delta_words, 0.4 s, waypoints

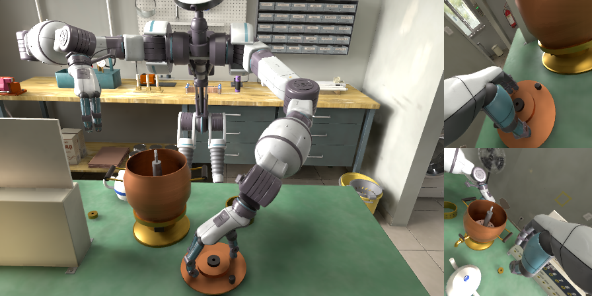R -379 335 860, 0 100 -1, 33 -1 -95, 46, tips 21 25 153, 29 91 154, 6 91 154. L -8 629 605, 0 100 1, 90 0 44, 100, tips 21 2 153, 30 -118 155, 6 -118 155. Base. Camera 1482, 1 43 90, 100 -2 0

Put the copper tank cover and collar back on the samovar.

R right 0 close 1t500501500i500500500m500501500 L down 5t500500500m499500500 B500500500
